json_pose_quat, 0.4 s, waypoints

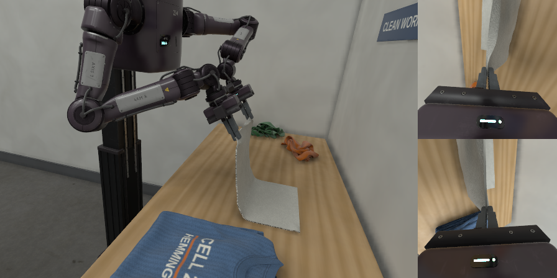R 443 -100 1095, 54 4 -84, 84 8 54, 3. L 426 153 1096, 55 4 -84, -83 -6 -55, 4. Base. Camera 630 -850 1372, -33 88 -36, 93 37 7
{"right": {"position": [0.443, -0.100, 1.095], "rotation": [0.192, 0.647, 0.708, 0.207], "gripper": 0.003}, "left": {"position": [0.426, 0.153, 1.096], "rotation": [0.211, -0.703, 0.652, -0.193], "gripper": 0.004}, "base": [0.000, 0.000, 0.000]}

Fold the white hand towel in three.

{"right": {"position": [0.400, -0.103, 1.055], "rotation": [0.161, 0.658, 0.715, 0.171], "gripper": 0.000}, "left": {"position": [0.383, 0.150, 1.056], "rotation": [0.176, -0.712, 0.660, -0.161], "gripper": 0.001}}
